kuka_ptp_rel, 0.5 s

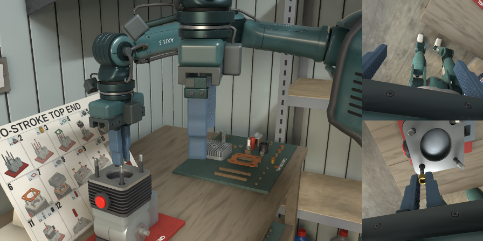R joints 98 9 -101 65 -78 85 76, 540 -20 231, -1 0 -100, -35 -94 0, 11. L joints 137 47 -115 119 122 -86 64, 357 179 359, 0 0 -100, 0 -100 0, 110. Torso joints 485. Base. Camera 307 642 516, 16 -94 -29, -99 -17 0

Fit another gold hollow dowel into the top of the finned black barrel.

R: PTP_REL {A1 -2.19, A2 -0.21, A3 -1.01, A4 -0.19, A5 -1.34, A6 -2.12, A7 0.02}
R: GRIP(7.9)
